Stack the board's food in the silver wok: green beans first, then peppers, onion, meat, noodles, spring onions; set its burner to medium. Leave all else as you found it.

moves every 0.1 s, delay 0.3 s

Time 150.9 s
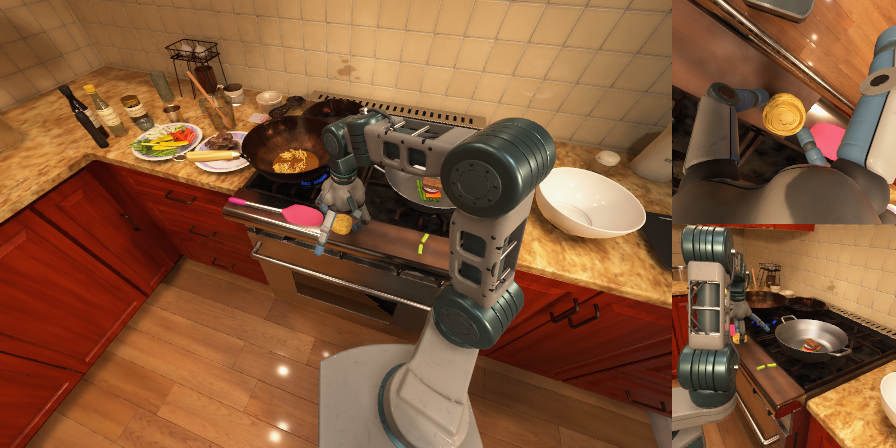C551 R502641367500600500412500548059t500461657i624500638m500539658r376500638e546552314

Rt500501499m500496498
Rt500504498i498500502m500492497r505500504
Ri496500504r507500506
Ri494500505
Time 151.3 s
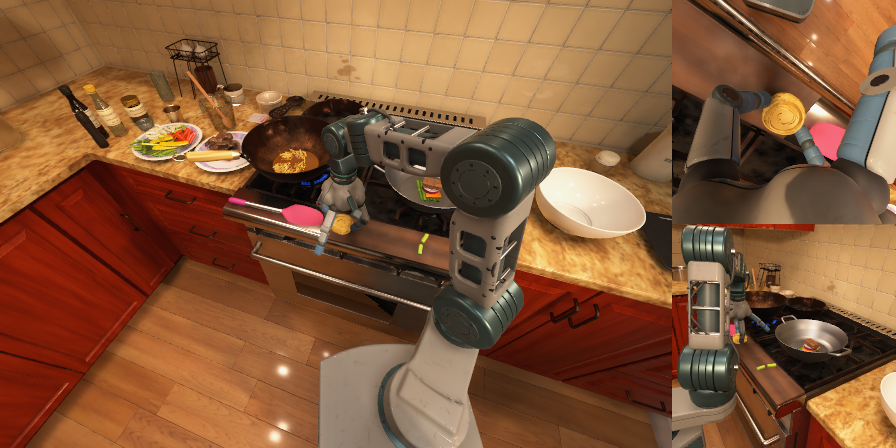C551 R502641367500600500412500548052t500465658i624500638m500535658r376500638e546552314

Ri493500505r507500505
Ri493500505r507500505
Ri494500504r507500505
R500499500
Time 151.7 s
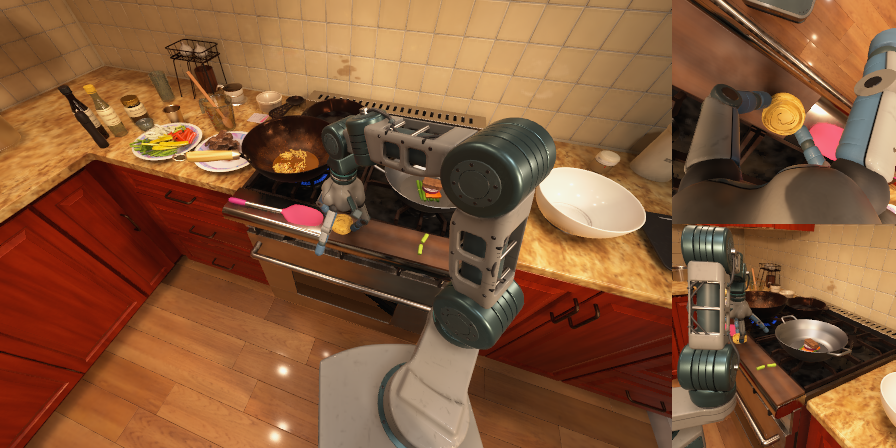C551 R502641367500600500412500548051t500465657i620500641m500534657r382500643e546552314

R500496500i497500503r505500503
R500492500
R500488500i496500503r503500502
R500486500i495500503
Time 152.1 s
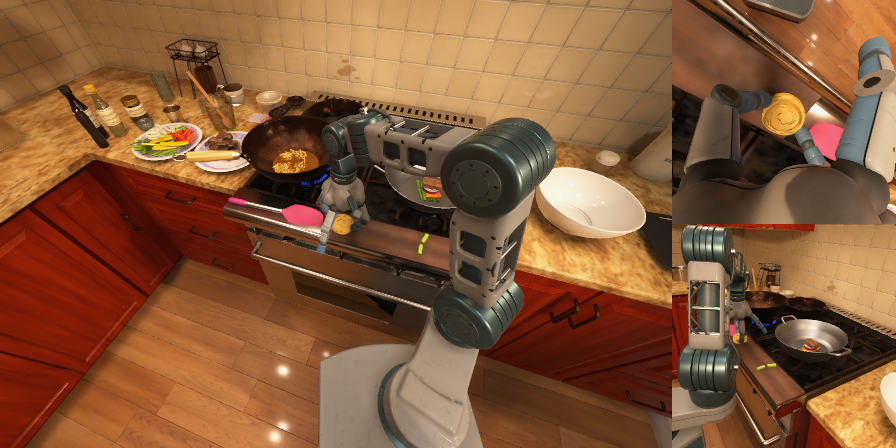C551 R502641367500600500412500548051t500465657i613500647m500534657r390500649e546552314

R500484500
R500483500
R500489500
hold
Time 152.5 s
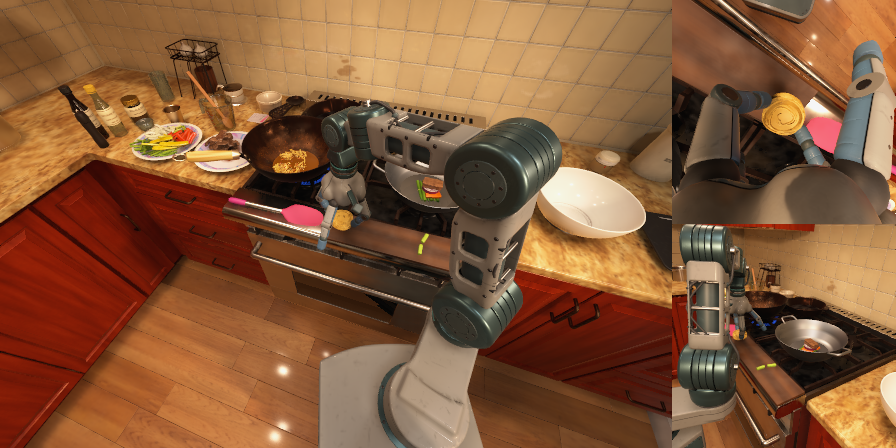C551 R502636367500600500412500548051t500465657i608500650m500534657r393500651e547552313

R500500500
hold
hold
R502487501
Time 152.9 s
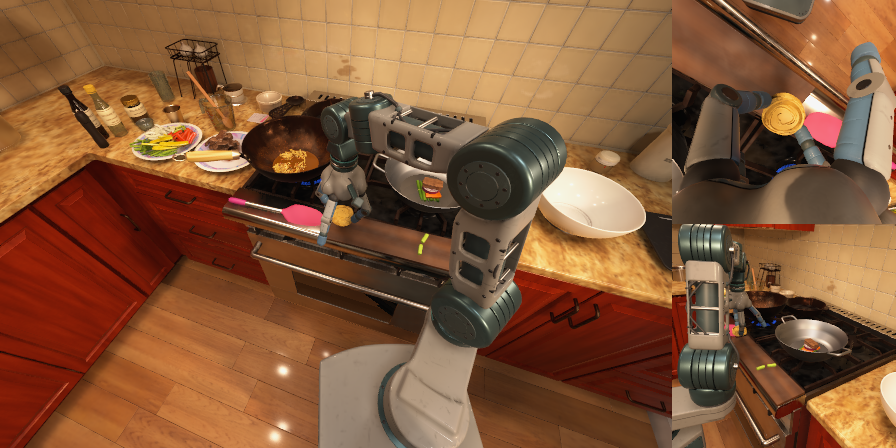C551 R502632367500600500412500548051t500465657i607500651m500534657r393500651e547551312

R506473503
R518466508
R531468514
R543478521
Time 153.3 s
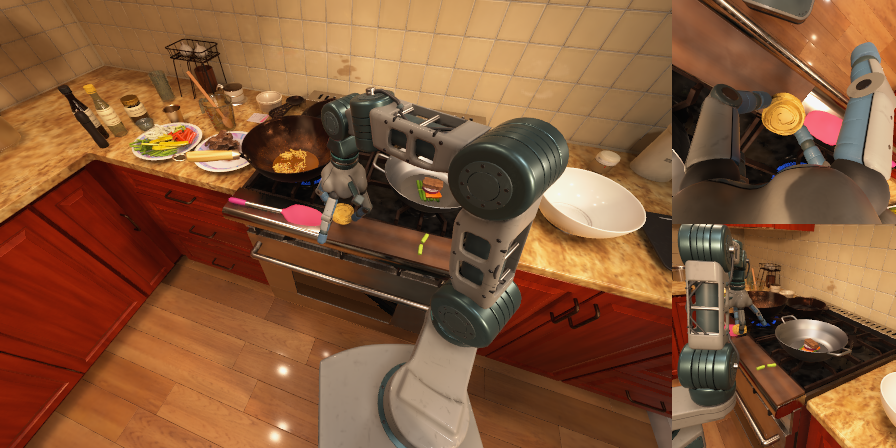C551 R503630367500600500412500548051t500465657i607500651m500534657r393500651e548551312

R549489524
R551496525
R552499525
R552500524
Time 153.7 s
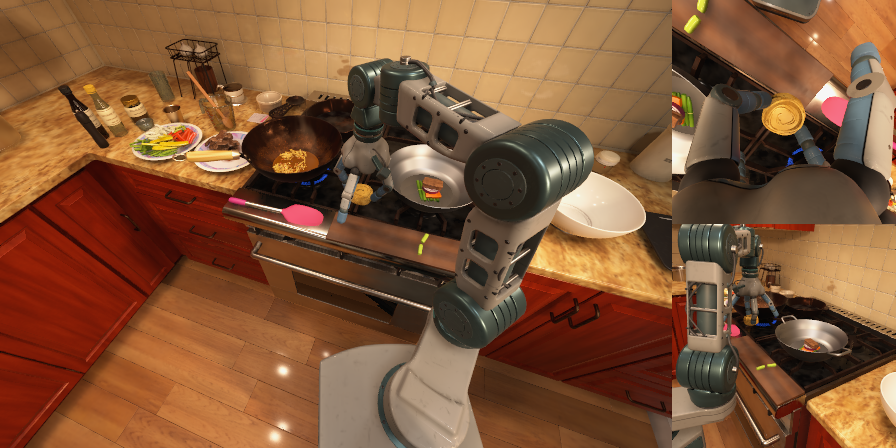C551 R514617373499600500412499548051t500465657i607500651m500534657r393500651e552550311

R552500525
R551500525
R551501525
R551501525e516511520
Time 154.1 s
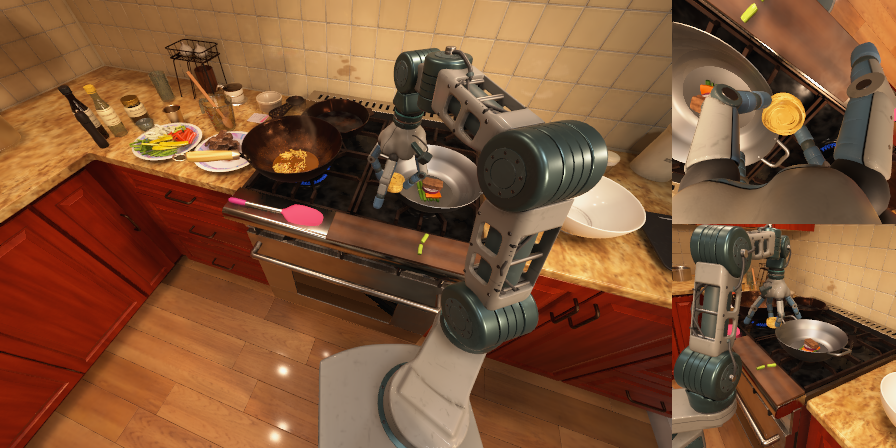C551 R539616384499600500412500548051t500465657i607500651m500534657r393500651e558551314

R550503525
R541513520
R528522514
R513524508
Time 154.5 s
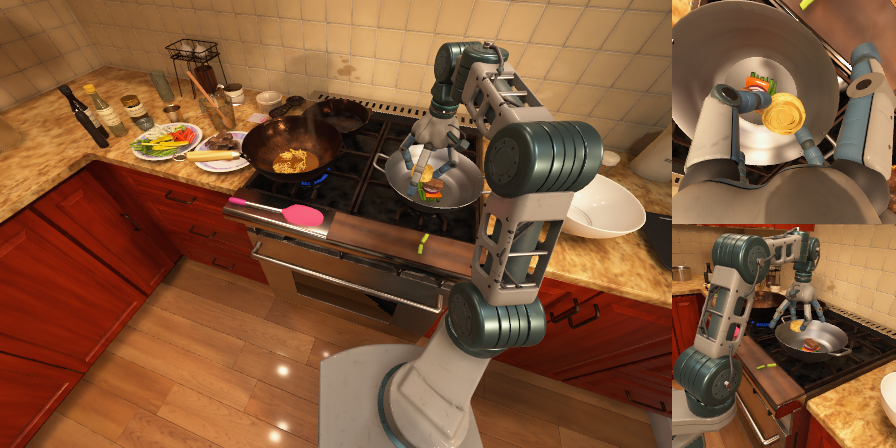C551 R560617395500600500412500548051t500465657i607500651m500534657r393500651e564555322

R504521503
R499512501
hold
hold
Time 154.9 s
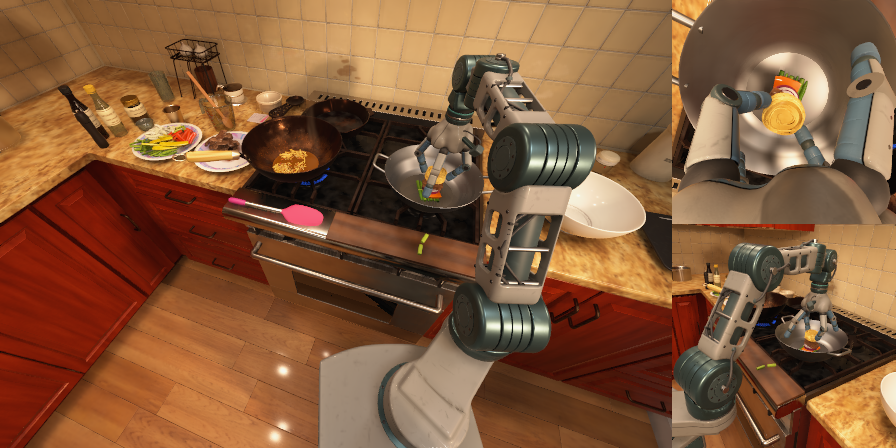C551 R571625400499600500413500548051t500465657i607500651m500534657r393500651e569559328

R500500499
hold
hold
Rt500502499m500497499
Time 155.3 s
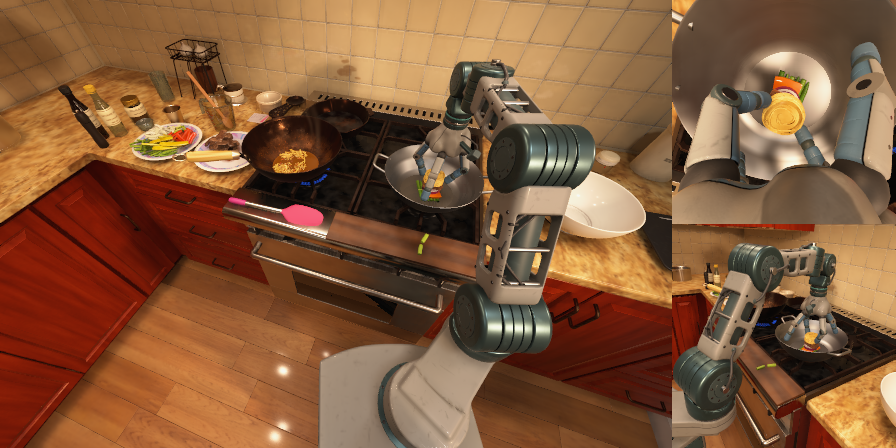C551 R571627400500600500412500548051t500465657i607500651m500534657r393500651e569559328

Rt500501500m500501500
Rt500498500m500502500
Rt500497500m500503500
Rt500497500
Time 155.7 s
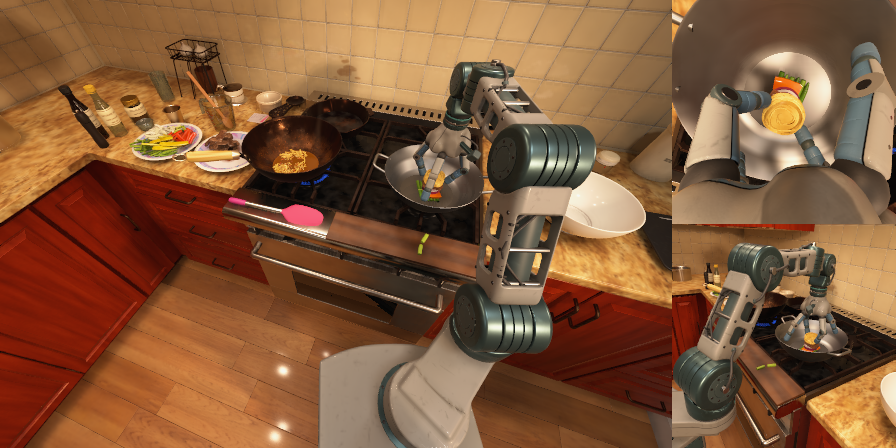C551 R571627400500600500412500548051t500465657i607500651m500535657r393500651e569559327

Rt500499500i503500498m500502500r497500498
Rt500499500i510500493r490500493
Ri512500492m500501500r487500491
Ri511500492r489500491
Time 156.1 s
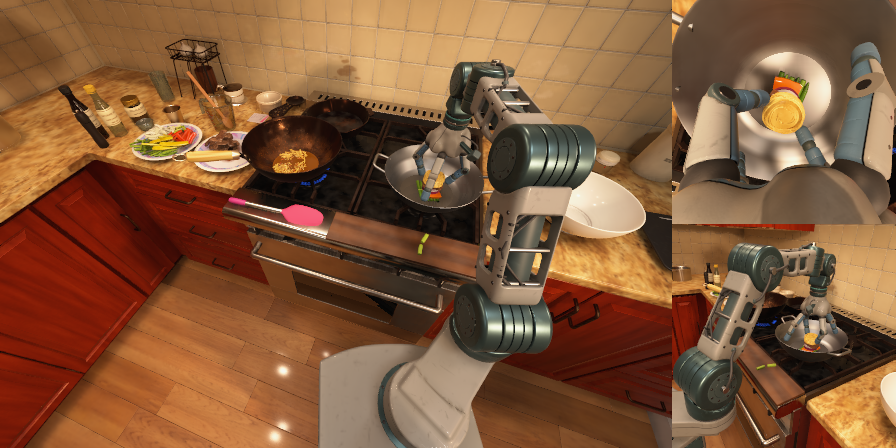C551 R571627400500600500412500548057t500462657i607500651m500538658r393500651e569559327

Ri508500494r492500493
Ri505500496r495500496
R500497498t500504501i503500497m500495500r496500497
R498483489500501500500i502500498
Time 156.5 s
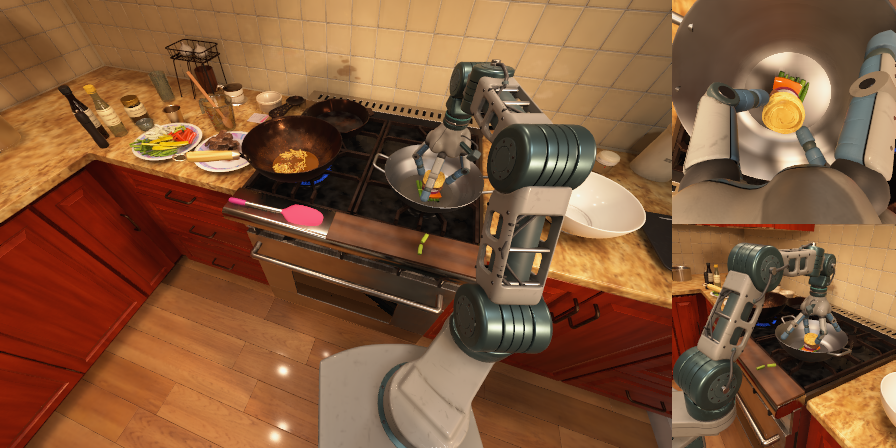C551 R571627400500600500412500548059t500461657i620500642m500539658r381500642e569559327

R496470476500504500500t500504500m500495500
R493472458500510500500m500499500
R491484444500517500500t500510497i499500501m500486495r502500502
R490493438499522500500t500503500i500500499m500497500r501500500
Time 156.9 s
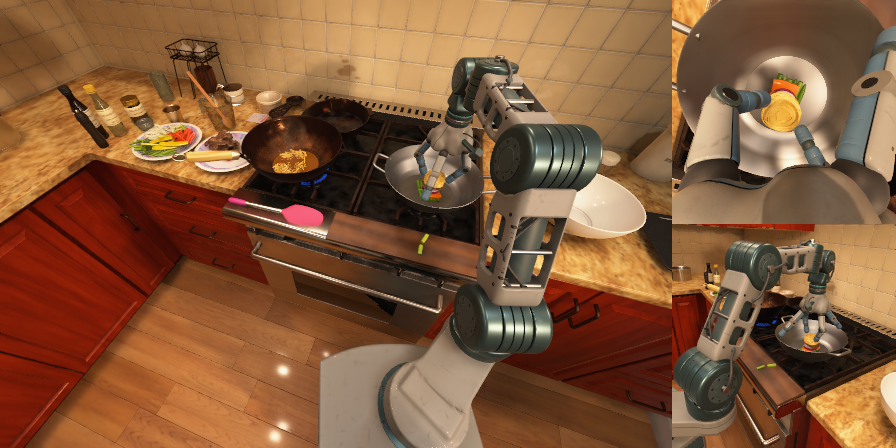C551 R570625398500600500413500549053t500464658i623500639m500536658r376500638e569558325

R490498436499525501500t500506498i499500501m500489497r501500501
R489501436499526501500t500497501i501500499m500504502r499500499
R489503436499526501500t500498501
R490512440498525501500e513502447
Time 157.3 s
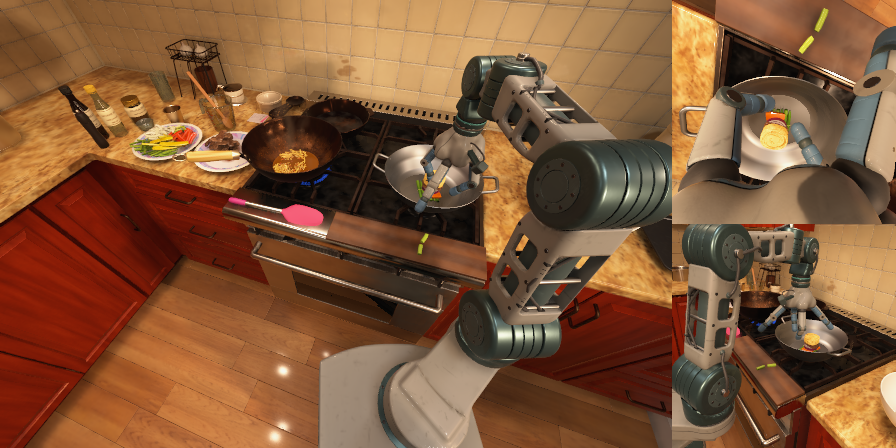C551 R567617377500600501425499567038t500471656i623500639m500527655r377500639e569550305

R491523447498522501500
R495530464498514501500
R496531481499507501500
R498521494499503500500
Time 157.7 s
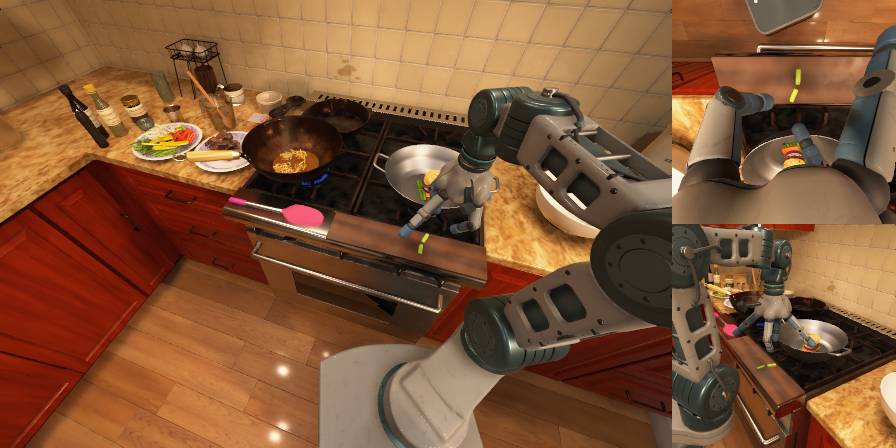C551 R562620349500600501459499591043t500469657i624500638m500530657r376500638e573549279

hold
hold
R500500500
hold
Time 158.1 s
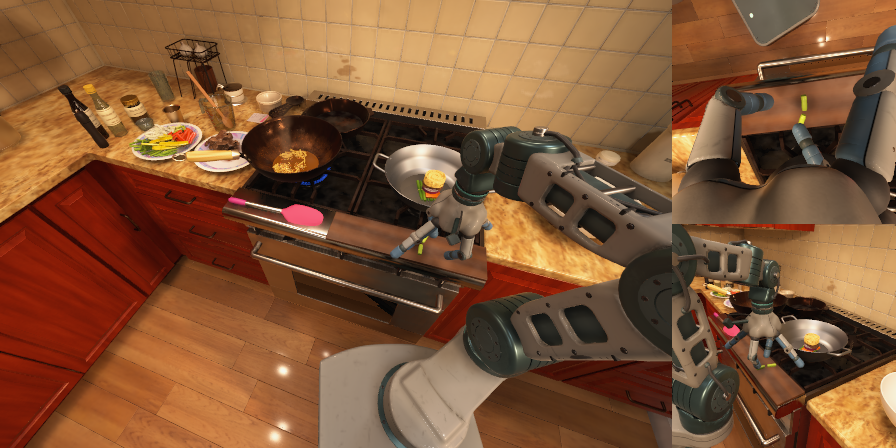C551 R561630341500600500468500595044t500468657i624500638m500531657r376500638e576550272

R500504500
R500512500
R500519500
R500524500
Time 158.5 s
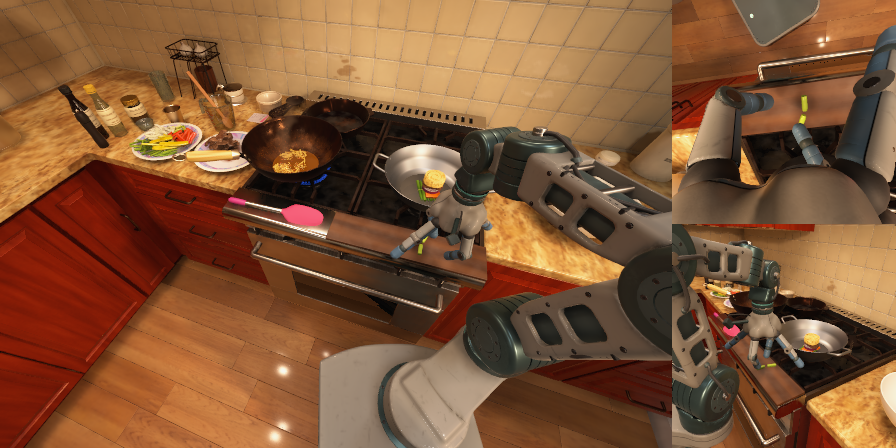C551 R561630341500600500468500595044t500468657i624500638m500531657r376500638e575550272

R500522500
R500518500
R500511500
R500505500
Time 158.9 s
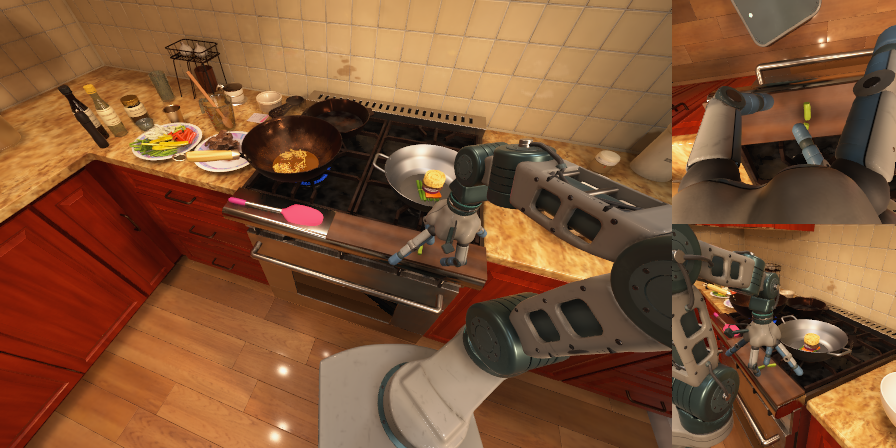C551 R561639341500600500468500595044t500468657i624500638m500531657r376500638e575549274

hold
hold
R496500502
R492500504
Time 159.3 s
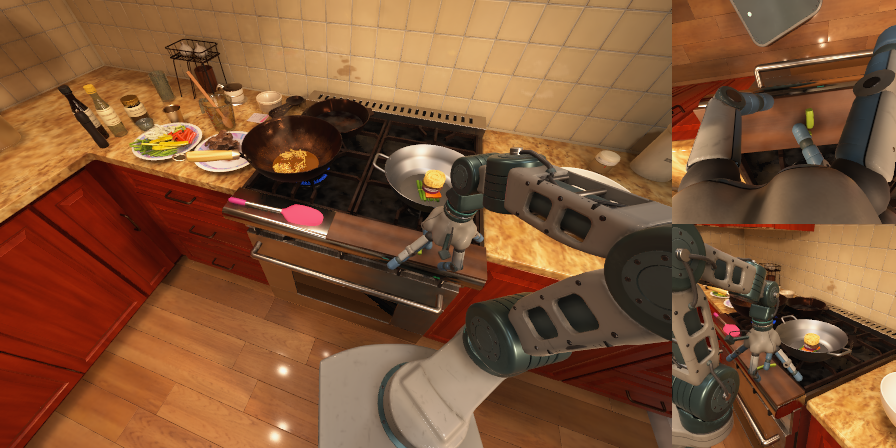C551 R561643341500600500468500595044t500468657i624500638m500531657r376500638e574549276

R489500505
R490500504
hold
hold
